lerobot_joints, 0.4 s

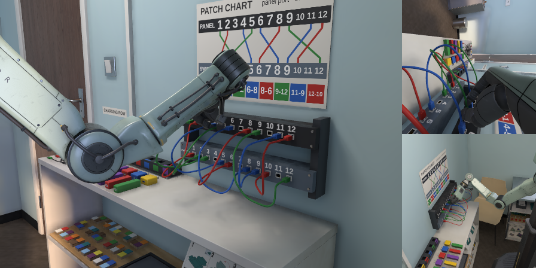R joints -56 34 88 57 -96 -118, 286 637 231, 4 75 -66, -100 6 1, 0, tips 20 41 149, 22 68 151, 8 53 90, -13 48 79. Torso joints 644. Base. Camera 698 -254 411, -45 87 -20, 89 45 0
{"j1.pos": -55.6, "j2.pos": 34.3, "j3.pos": 88.1, "j4.pos": 56.6, "j5.pos": -96.2, "j6.pos": -117.6, "grip.pos": 0, "thumb_x.pos": 19.6, "thumb_y.pos": 41.4, "thumb_z.pos": 148.8, "index_x.pos": 21.8, "index_y.pos": 68.5, "index_z.pos": 151.1, "middle_x.pos": 8.2, "middle_y.pos": 52.7, "middle_z.pos": 89.8, "ring_x.pos": -13.4, "ring_y.pos": 48.2, "ring_z.pos": 79.5, "t1.pos": 643.8, "forward.pos": 0.0, "left.pos": 0.0, "turn_left.pos": 0.0}

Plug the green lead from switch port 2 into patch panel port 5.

{"j1.pos": -56.1, "j2.pos": 36.1, "j3.pos": 84.6, "j4.pos": 56.2, "j5.pos": -95.0, "j6.pos": -118.8, "grip.pos": 0, "thumb_x.pos": 23.5, "thumb_y.pos": 74.6, "thumb_z.pos": 135.0, "index_x.pos": 28.7, "index_y.pos": 33.4, "index_z.pos": 134.5, "middle_x.pos": 8.2, "middle_y.pos": 51.7, "middle_z.pos": 85.9, "ring_x.pos": -13.4, "ring_y.pos": 48.2, "ring_z.pos": 75.9, "t1.pos": 643.8, "forward.pos": 0.1, "left.pos": 0.0, "turn_left.pos": 0.0}
